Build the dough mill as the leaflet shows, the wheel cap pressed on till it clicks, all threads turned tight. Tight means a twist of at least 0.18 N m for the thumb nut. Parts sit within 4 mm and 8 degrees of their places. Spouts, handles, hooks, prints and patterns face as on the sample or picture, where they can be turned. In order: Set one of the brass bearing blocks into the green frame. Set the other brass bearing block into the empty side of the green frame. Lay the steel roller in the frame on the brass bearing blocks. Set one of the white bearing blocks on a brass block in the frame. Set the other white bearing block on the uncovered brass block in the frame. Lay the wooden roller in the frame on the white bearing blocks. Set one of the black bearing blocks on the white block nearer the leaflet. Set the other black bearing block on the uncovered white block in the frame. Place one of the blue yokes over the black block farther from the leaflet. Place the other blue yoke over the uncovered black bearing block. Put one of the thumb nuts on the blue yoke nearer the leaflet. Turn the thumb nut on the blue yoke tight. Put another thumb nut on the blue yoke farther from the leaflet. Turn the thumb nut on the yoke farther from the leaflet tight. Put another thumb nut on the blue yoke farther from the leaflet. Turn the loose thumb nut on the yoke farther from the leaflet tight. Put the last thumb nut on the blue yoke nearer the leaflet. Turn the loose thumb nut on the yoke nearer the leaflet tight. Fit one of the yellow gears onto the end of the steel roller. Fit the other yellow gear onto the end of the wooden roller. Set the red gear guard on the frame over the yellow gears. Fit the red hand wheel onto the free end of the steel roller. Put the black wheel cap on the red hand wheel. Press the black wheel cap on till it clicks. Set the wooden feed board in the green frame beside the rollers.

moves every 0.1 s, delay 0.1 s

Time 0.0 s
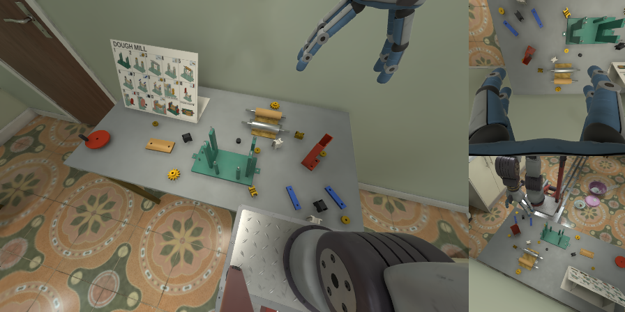C561 R554544325500600500403500525126t518426647i518574647m482574647r482426647e552462233 E515561

hold
B495500500
B483500500
B466500500
B452500500
B444500500
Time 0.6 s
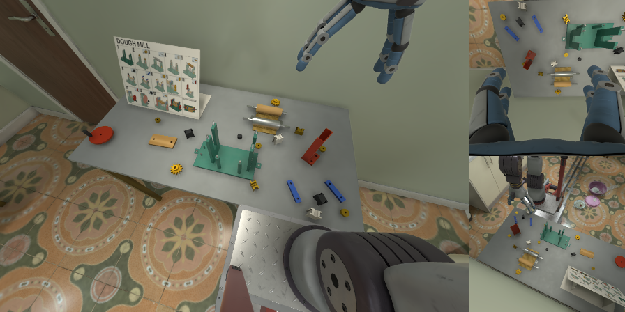C561 R554544325500600500403500525126t518426647i518574647m482574647r482426647e552462235 E515561

B443500500
B449500500
B462500500
B480500500
B495500504
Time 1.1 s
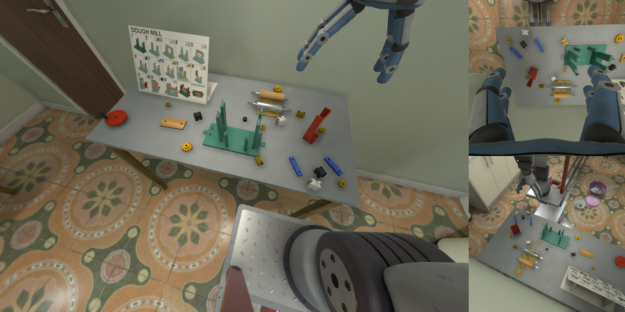C561 R554544325500600500403500525126t518426647i518574647m482574647r482426647e552462234 E515561

B502500512
B502500523
B500500535
B499500546
B499500557
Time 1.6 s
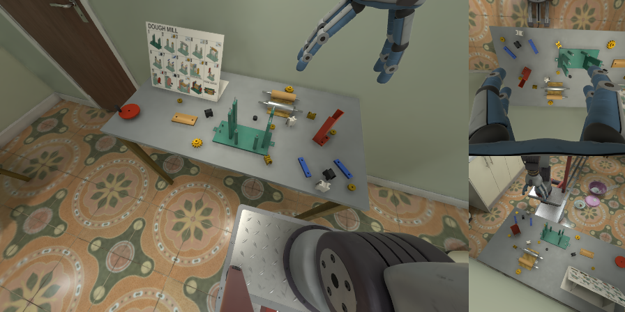C561 R554544325500600500403500525126t518426647i518574647m482574647r482426647e553462232 E515561

B500500565
B500500572
B500500578
B500500582
B500500584
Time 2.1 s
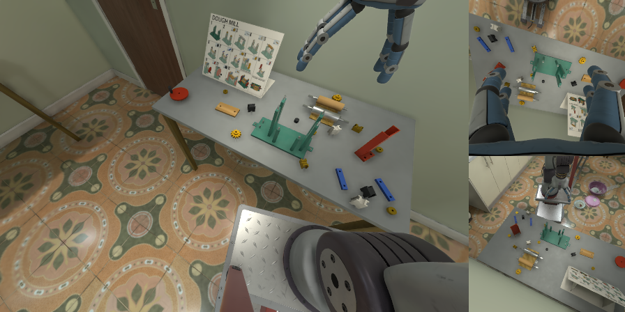C561 R554544325500600500403500525126t518426647i518574647m482574647r482426647e554462232 E515561

B500500584
B500500583
B500500580
B500500575
B500500568
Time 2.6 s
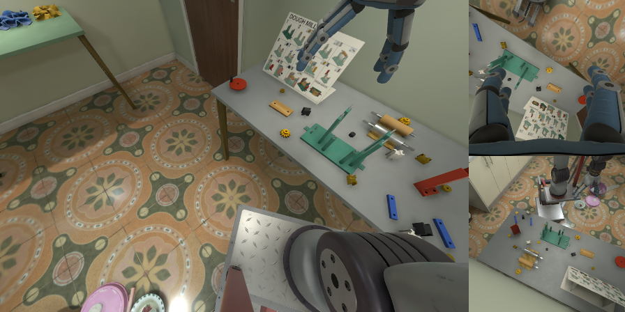C561 R554544325500600500403500525126t518426647i518574647m482574647r482426647e554462232 E515561

B500500559
B500500550
B500500539
B500500528
B500500516
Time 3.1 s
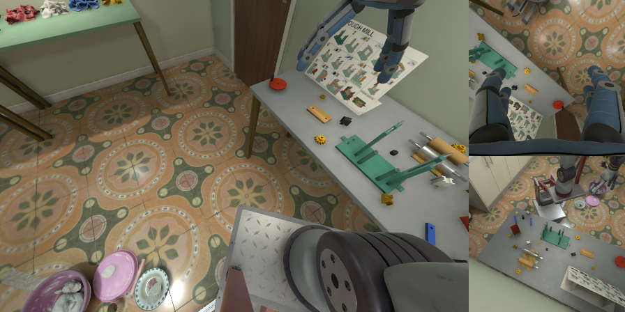C561 R554544325500600500403500525126t518426647i518574647m482574647r482426647e553462233 E515561

hold
hold
hold
hold
hold
R500504501e500504501
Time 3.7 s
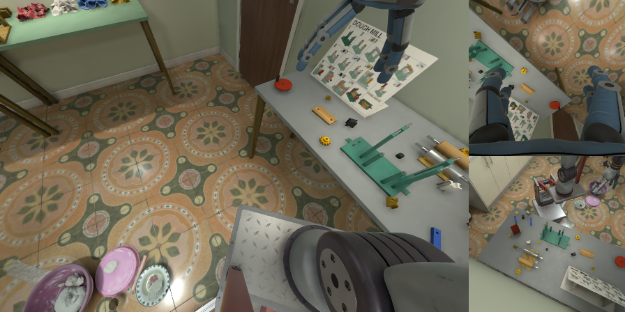C561 R554544325500600500403500525126t518426647i518574647m482574647r482426647e552462233 E515561

R500510501e501510501
R500518502e502518502
R500524501e502522501
R500528501e502523502
R500525499e502522500
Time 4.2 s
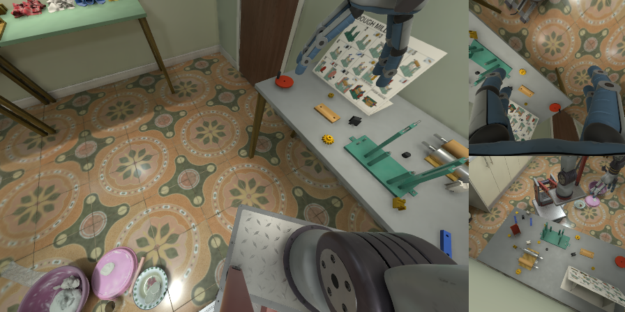C561 R553545323500600500403500525126t518426647i518574647m482574647r482426647e552461231 E515561

R500521500e502522499
R500521500e502523499
R500523499e502523499
R500523499e502523499
R500522499e502523499
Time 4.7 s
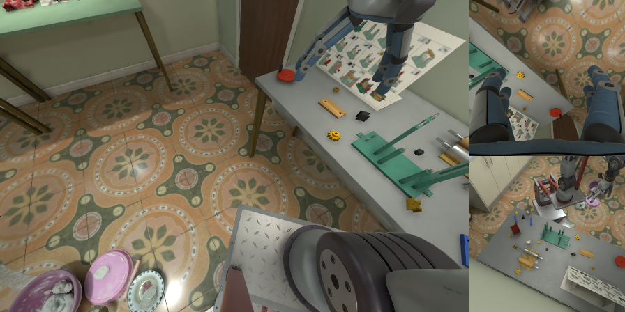C561 R552546319500600500403500525126t518426647i518574647m482574647r482426647e552461227 E515561

R500520499e502523499
R500515499e501522497
R499507499e501514498
hold
hold
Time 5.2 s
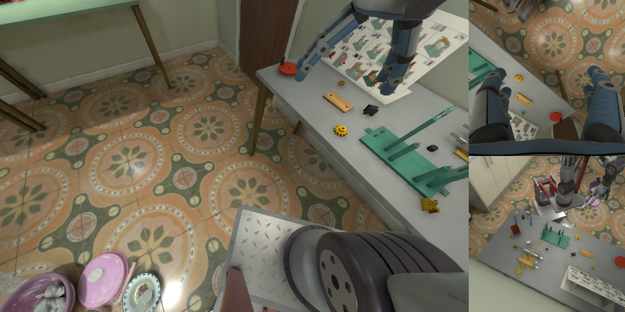C561 R552544316500600500403500525126t518426647i518574647m482574647r482426647e552462224 E515561

hold
hold
E499500
E486497
E461492
E427485
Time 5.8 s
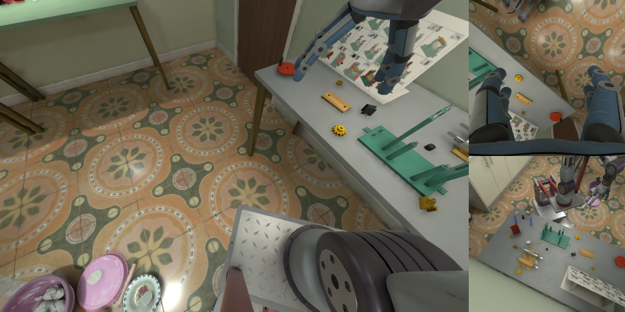C560 R550544318500600500403500523126t518426647i518574647m482574647r482426647e552463226 E513560

E393478
E367472
E351468
E348468
E357470
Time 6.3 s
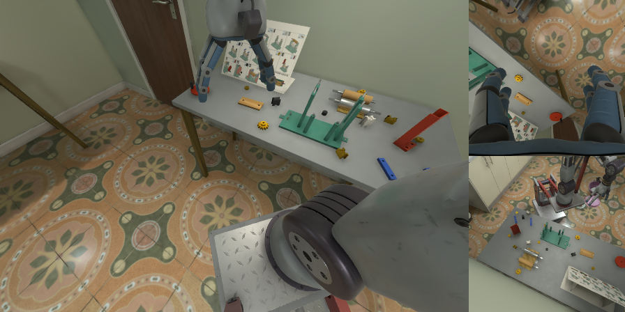C553 R495546328500600500406500465126t518426647i518574647m482574647r482426647e548465253 E480553

E379475
E412481
E448489
hold
hold
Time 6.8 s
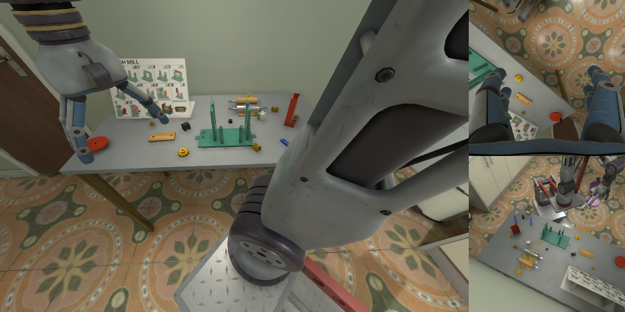C547 R447548310500600500436500423126t518426647i518574647m482574647r482426647e531467272 E450547

hold
hold
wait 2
R505494504t500502500i500498500m500498500r500502500
R512490509500501500500t500506500i500494500m500494500r500506500
R524499518t500509500i500491500m500491500r500509500
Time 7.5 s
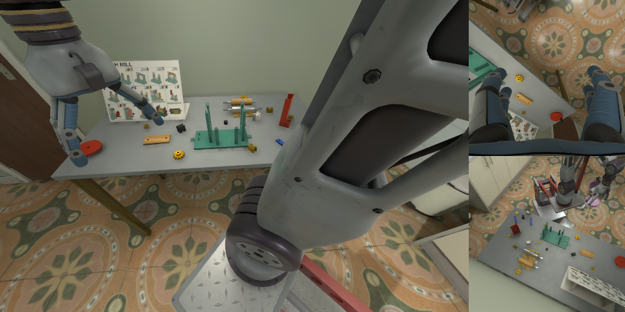C547 R447547310500600500438500422126t518428647i518572647m482572647r482428647e530467272 E449547

R534515525500502500500t500510500i500490500m500490500r500510500
R539525529500502500500t500509500i500490500m500490500r500510500
R539527529500502500500t500507500i500490500m500490500r500510500
R539528529501502499500t500505500i500490500m500490500r500510500
R539528528501503499500t500505500i500489500m500489500r500511500
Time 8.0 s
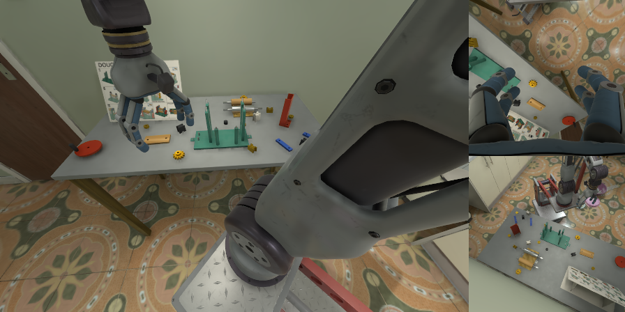C547 R464556323499600499435499424098t518442647i518556647m482556647r482444647e533468265 E449547

R539529528501503499500t500506500i500489500m500489500r500511500
R539530528501503499500t500507500i500489500m500489500r500511500
R539530528501503499500t500508500i500489500m500489500r500511500
R538529528t500509500i500489500m500489500r500511500
R538529529500502499500t500509500i500489500m500489500r500511500
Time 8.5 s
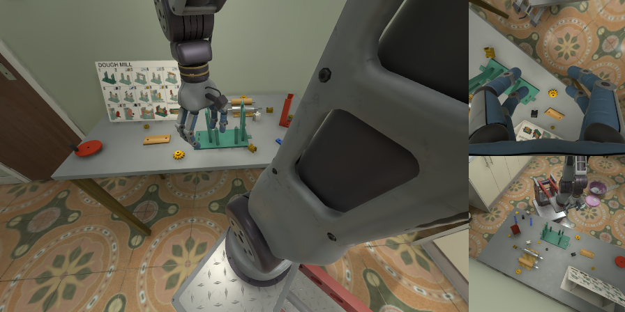C547 R483570337500600499431499427070t518453647i518539647m482539647r482461647e527468263 E449547

R538530529500503499500t500508500i500489500m500489500r500511500
R538531529501503499500t500509500i500494500m500494500r500506500
R538531528501503500500t500509500i500495500m500495500r500505500
R538531528501503500500t500510500
R538531528t500506500
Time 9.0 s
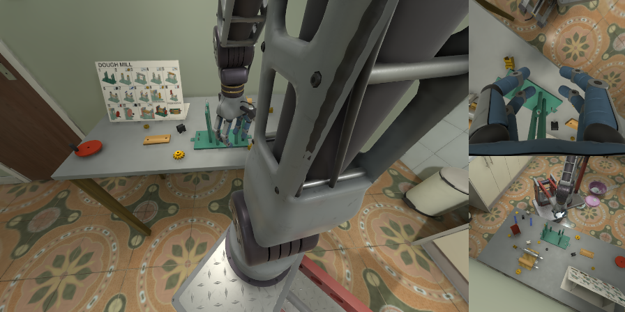C547 R502585351499600499428499431044t518467647i518528647m482528647r482472647e518466276 E449547

R537531527501502499500t500502499i500498499m500498499r500502499
R536532527t500503500i500499500m500499500r500501500
R534534526500502499500
R531535524t500502500
R520530516
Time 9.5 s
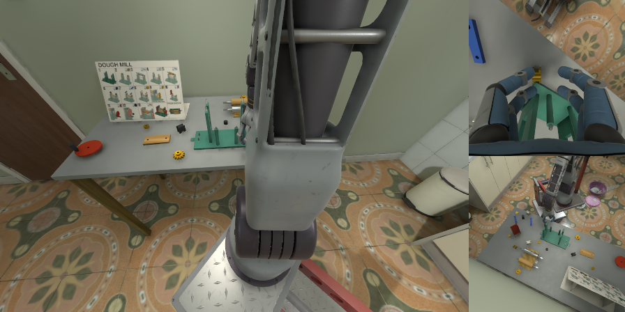C547 R520602364499600499425499433036t518474647i518526647m482526647r482474647e518468299 E449547

R509523507501500499500
R502513501
hold
hold
hold
hold
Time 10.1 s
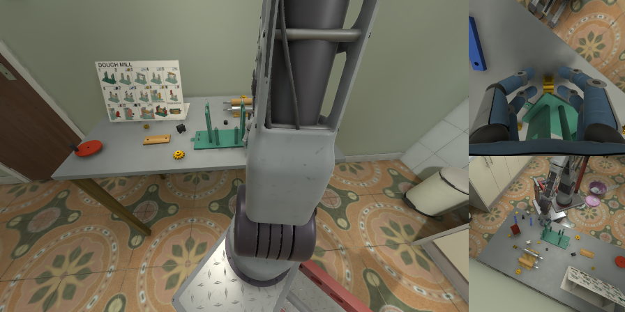C547 R524610367500600500425500433035t518474647i518526647m482526647r482474647e520472311 E449547

R498506499500501500500
R497513498500502500500
R498515499
R500512500
R500507500
R500503499
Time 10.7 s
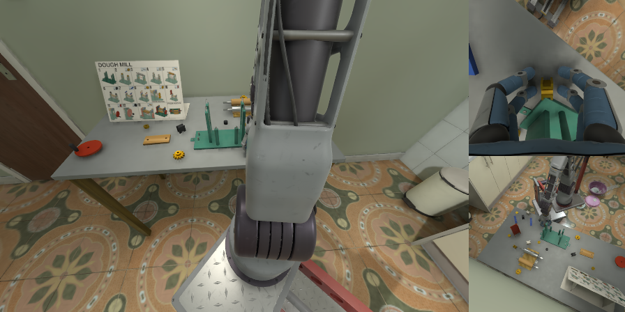C547 R524614367500600500424500435035t518474647i518526647m482526647r482474647e520473315 E449547

hold
hold
Rm500491500r500509500
Rm500490501r500510501
Rm500490501r500510501
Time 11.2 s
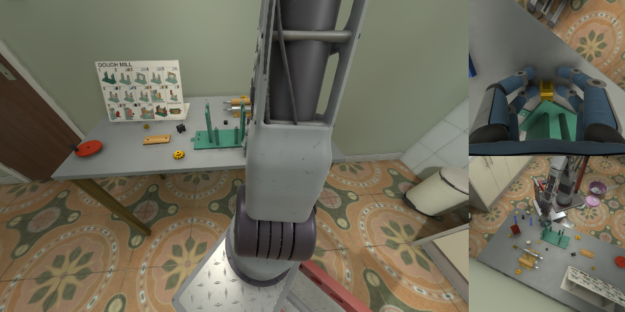C547 R524615367500600500424500435035t518474647i518526647m482522647r482478647e520473316 E449547

Rm500489499r500511499
Rm500487498r500513498
Rm500486497r500514497
hold
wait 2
R500492500500505500500
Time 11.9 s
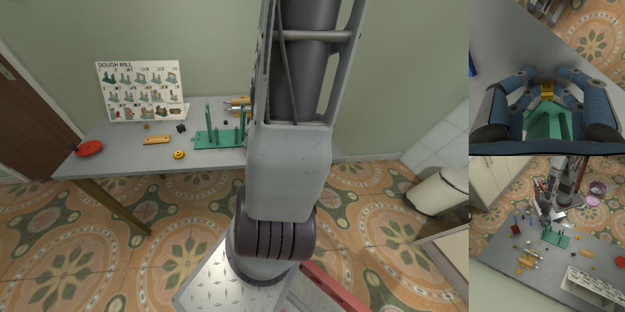C547 R524615367500600500424500435035t518474647i518526647m482516650r482484650e520473316 E449547

R500482500500513500500
R500469501500528500500
R500461501500540500500
R500459501500547500500
R500462500500549500500
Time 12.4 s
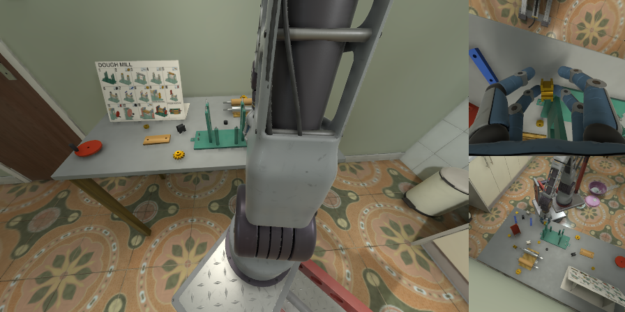C547 R524602367500600500404500472035t518474647i518526647m482516650r482484650e520470306 E449547

R500465500500550500500
R500466500500550500500
R500468501500550500500
R500469501500549500500
R499470502500549500500
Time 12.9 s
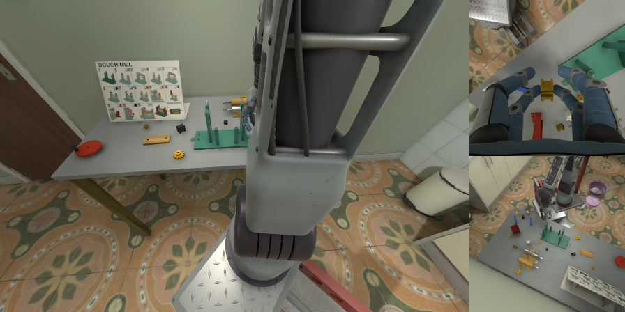C547 R524585367500600500417500556035t518474647i518526647m482516650r482484650e519467292 E449547

R499470503500549501500
R497471506500550501500
R496472509500550500500
R494476514500550500500
R492479518500549500500
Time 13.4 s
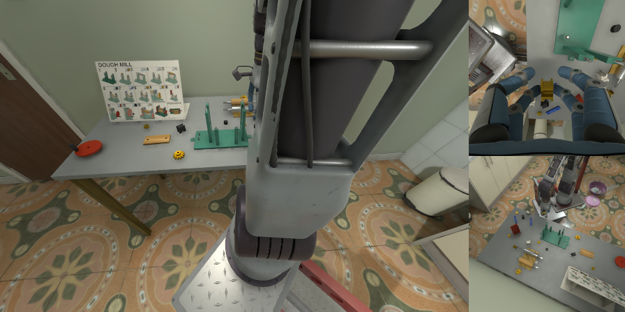C547 R522570370500600500489500599035t518474647i518526647m482516650r482484650e518466285 E449547

R489486523500549500500
R487493526500550500500
R486497529500550500500
R486499531500550500500
R485499534500549500500
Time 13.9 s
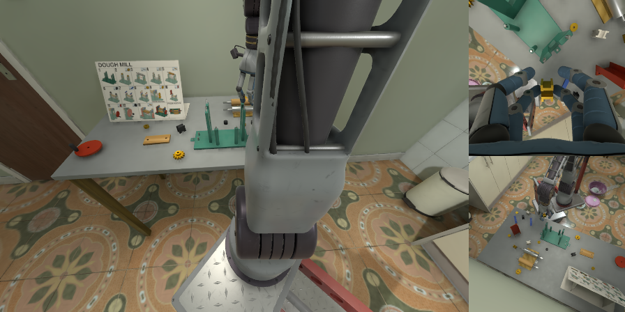C547 R516565383500600499569500573035t518474647i518526647m482516650r482484650e518467294 E449547

R484501534501548500500
R486511529501542500500
R490522520501532500500
R495523510500518500500
R499516503500507500500
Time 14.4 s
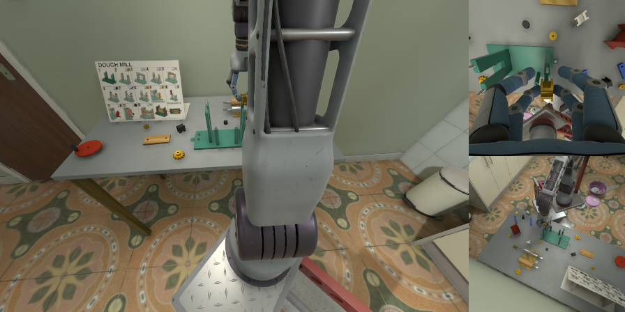C547 R510570396500600500599500511035t518474647i518526647m482516650r482484650e516471309 E449547

R500508500
hold
hold
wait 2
R501498499502500501500
R501498498503500501500
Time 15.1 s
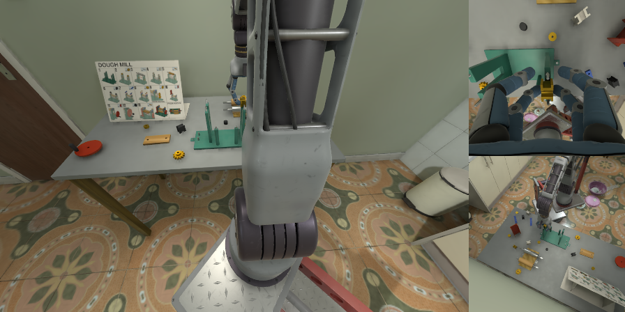C547 R510573397500600500600500508035t518474647i518526647m482516650r482484650e515472311 E449547

R501499498
R500502499501500500500
R501503500
R500503500
R500503500
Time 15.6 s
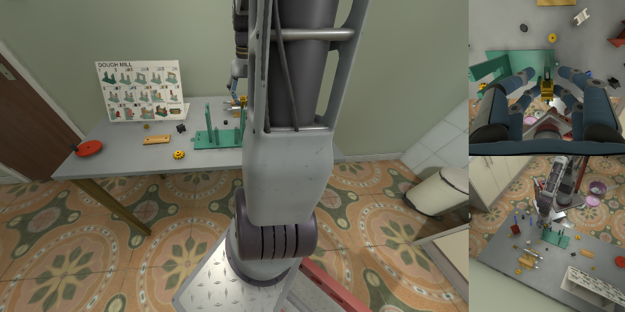C547 R510574396499600503600500508035t518474647i518526647m482516650r482484650e516471309 E449547

hold
hold
hold
hold
R500506500
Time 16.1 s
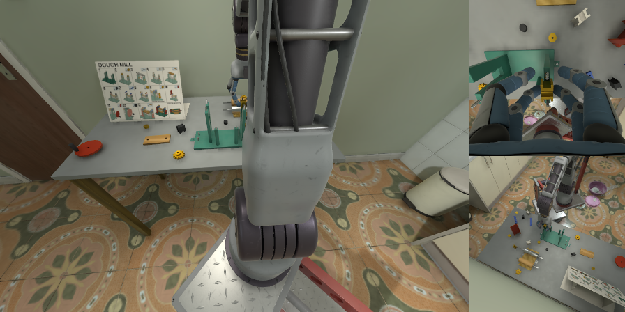C547 R510575396499600503600500508035t518474647i518526647m482516650r482484650e516471310 E449547

R500513501499500500500
R500518501493500499500
R500518502487500499500
R500519503484500499500
R500519503483500499500
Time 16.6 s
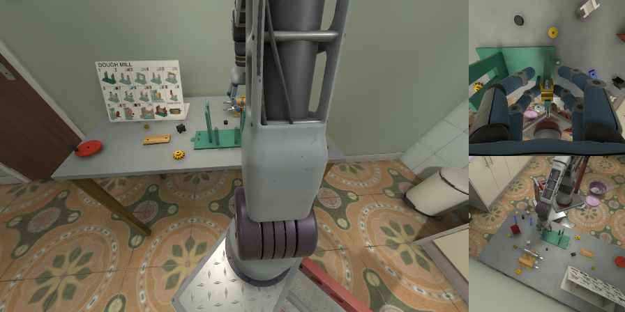C547 R510582396500600491600500508035t518474647i518526647m482516650r482484650e515474317 E449547

R500519502483500498500
R500520502482500498500
R500519502483500499500
R500520502483500499500
R500519501483500499500
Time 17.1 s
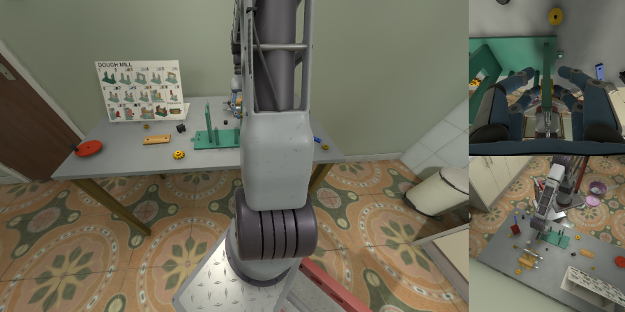C547 R510591397503593462600501508035t518474647i518526647m482516650r482484650e514485337 E449547

R499521501483500498500
R500519500487500499500
R500517500492500499500
R500512499496500500500
R499508499
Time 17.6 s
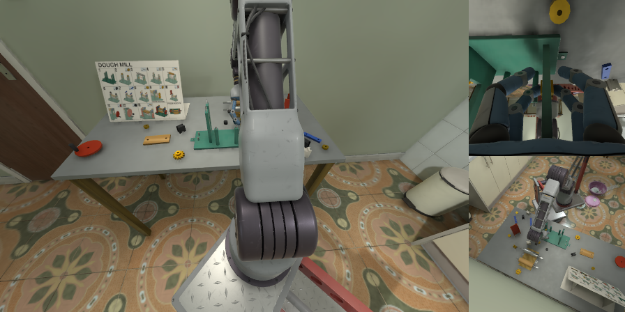C547 R510600396504582443600500508035t518474647i518526647m482516650r482484650e513497353 E449547

hold
hold
hold
Rm500511500r500489500
hold
Rm500511500r500489500
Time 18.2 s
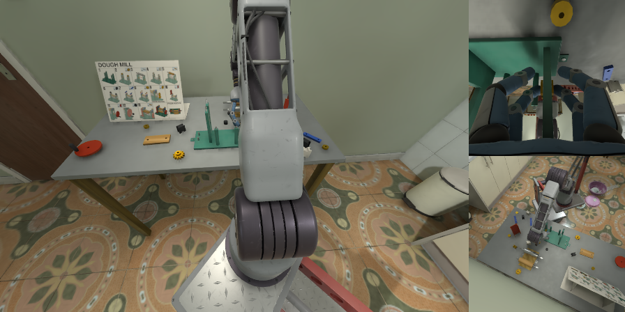C547 R510601396504581442600501508035t518474647i518526647m482520650r482480650e513499354 E449547

Rm500506499r500494499
Rm500501498r500499498
Rm500499498r500501498
Rm500499498r500501498
R500501500
hold
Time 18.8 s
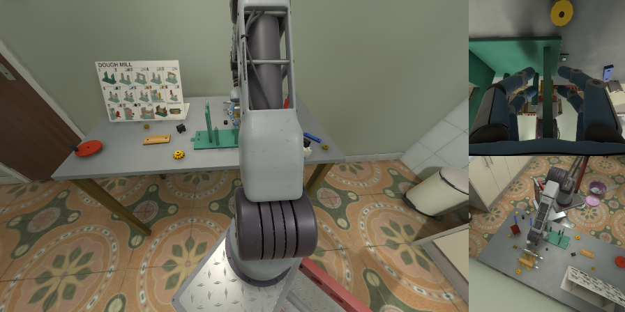C547 R510601396504581442600501508035t518474647i518526647m482526647r482474647e513499354 E449547

hold
hold
R500486500
R500470500
R501454500
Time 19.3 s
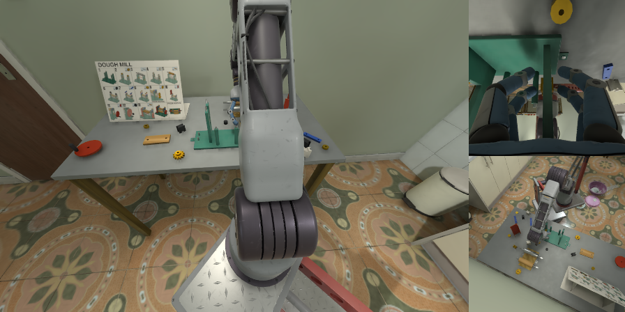C547 R510598396504581442600501508035t518474647i518526647m482526647r482474647e513498353 E449547

R500447500
R500441500502504497500
R502443502504510494500
R512454512507517492500
R522471523509522490500
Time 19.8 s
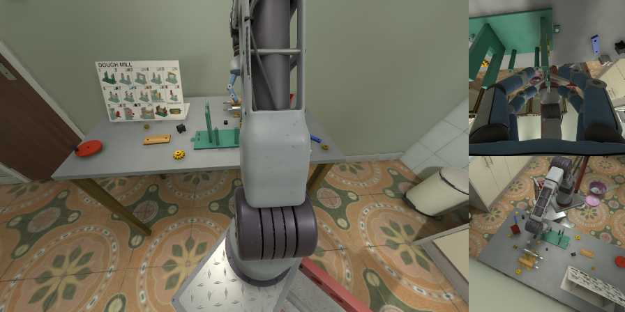C547 R511571397504584446600495499035t518474647i518526647m482526647r482474647e514489343 E449547

R531495532511527488500
R534514537512530488500
R536526538512533488500
R535529537513535489500
R535531536513536491500
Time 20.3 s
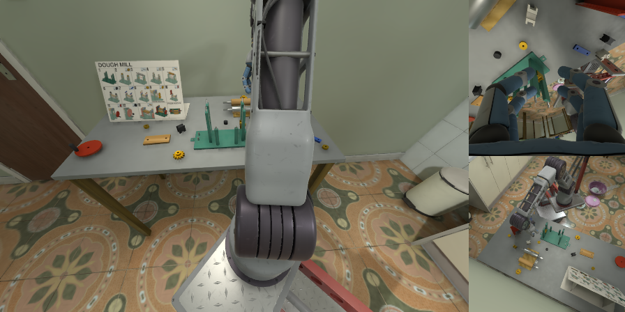C547 R526573414498593463584481448035t518474647i518526647m482526647r482474647e521491346 E449547

R535532536513537493500
R534532536512537494500
R534533536511536496500
R533534536510535498500
R533535535510533499500
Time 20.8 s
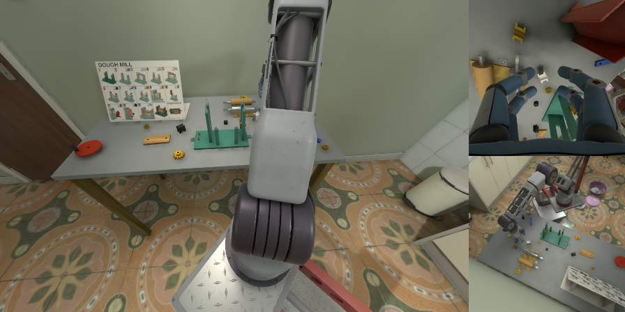C547 R544589433491599485533489406035t518474647i518526647m482526647r482474647e531499353 E449547

R531537533508529500500
R528538530507524501500
R518534520505515501500
R509525509503507500500
R502514502501502500500
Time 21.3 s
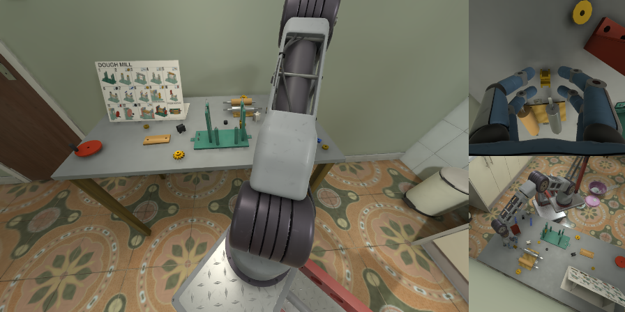C547 R556607447488599501493500400035t518474647i518526647m482526647r482474647e541511362 E449547

hold
hold
R499500500
hold
hold
hold
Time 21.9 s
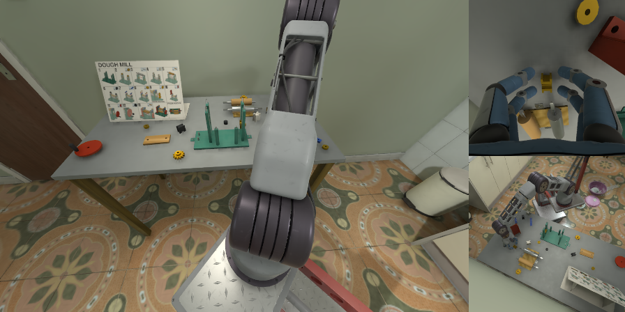C547 R557609448488599501492500400035t518474647i518526647m482526647r482474647e541513362 E449547

R499507501500499500500
R498514501500498500500
R498517501
R499513500
R500508500
hold
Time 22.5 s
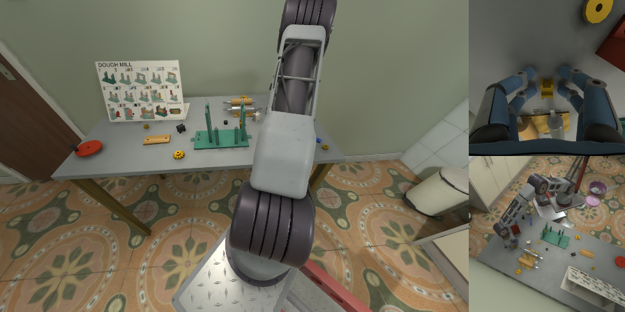C547 R556615448488599501494500400035t518474647i518526647m482526647r482474647e541515364 E449547

Ri500501500
hold
Rm500490500r500508500
Rm500491501r500509501
Rm500490501r500509501
Rm500489500r500511500
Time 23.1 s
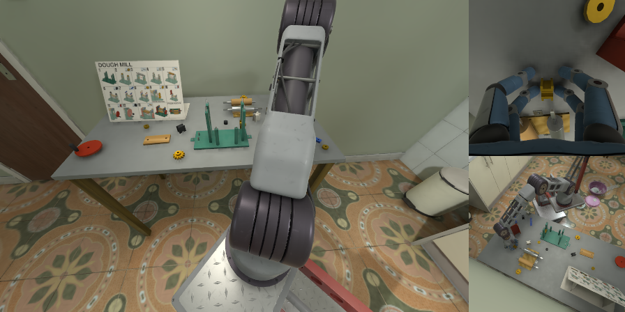C547 R556615448488599501494500400035t518474646i518526646m482519648r482481648e541515364 E449547

Rm500488499r500510499
Rm500486497r500513497
Rm500486496r500515496
hold
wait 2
R500493499
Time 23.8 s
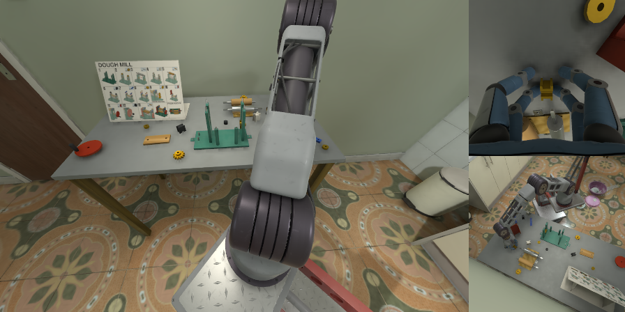C547 R556615448487599501494500400036t518474647i518526646m482515649r482483649e541515364 E449547

R498482498
R490465494
R481455488500499500500
R474450483500493499500
R470454480500485499500
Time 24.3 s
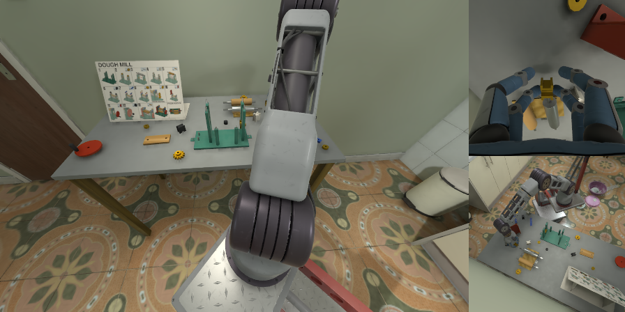C547 R551601445488599501495501400036t518474647i518526646m482516650r482484650e539508359 E449547

R465457478501477499500
R464460476501471498500
R461465474500466498500
R459470473500463498500
R456474471499461499500
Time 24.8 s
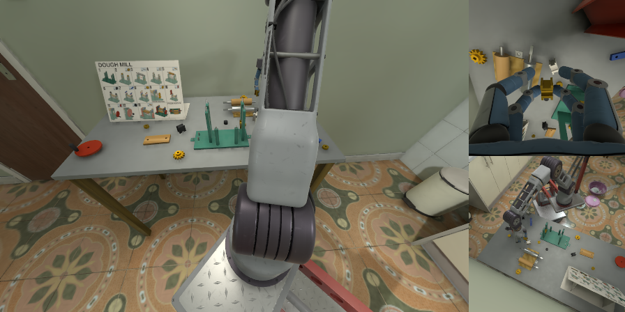C547 R533581432492600497541501409036t518474647i518526646m482516650r482484650e528492346 E449547

R455477470499460499500
R454482470499460500500
R453484469499460500500
R452487469498461501500
R451489468498463501500
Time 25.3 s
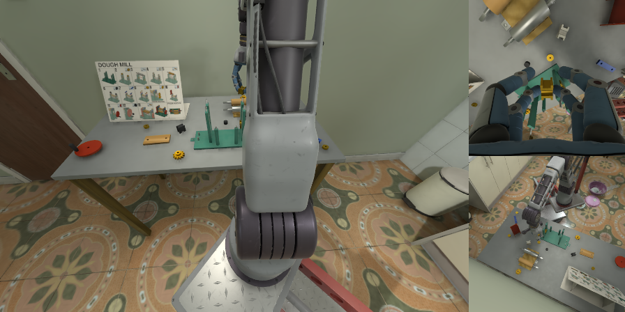C547 R510571417497600492590500457036t518474647i518526646m482516650r482484650e517482333 E449547

R451491468498467501500
R451492468498471501500
R452493468498479501500
R453496469498487501500
R460505473
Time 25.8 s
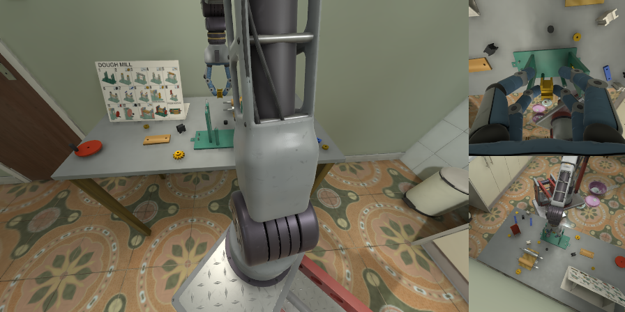C547 R485567400500599489600500506036t518474647i518526646m482516650r482484650e508476322 E449547

R469515480
R483517488
R494514496
R500508500
hold
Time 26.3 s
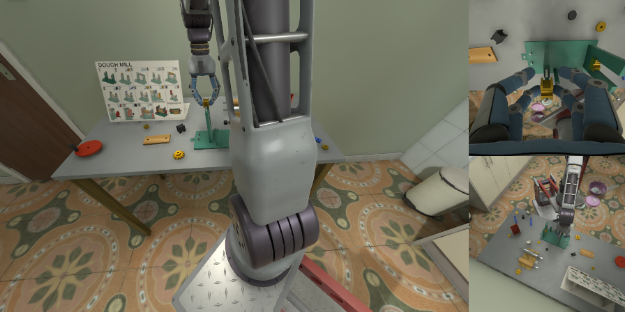C547 R475573393500599488600501508036t518474647i518526646m482516650r482484650e503475318 E449547

hold
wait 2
R500499500501500500500
R500499500502500500500
R500500500
R500502500501500500500
